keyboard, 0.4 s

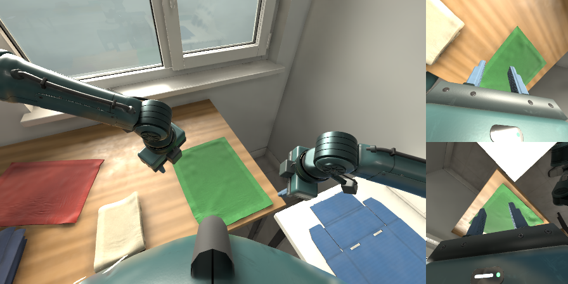R 195 444 272, -9 95 29, -24 26 -93, 50. L -126 416 329, -8 95 30, 59 -20 78, 50. Base. Head 0 46. Camera 1351, 0 72 70, 100 0 0

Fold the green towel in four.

R> a33 f24 w1 k4 e13 j3 L> d24 f15 w56 e7 j4
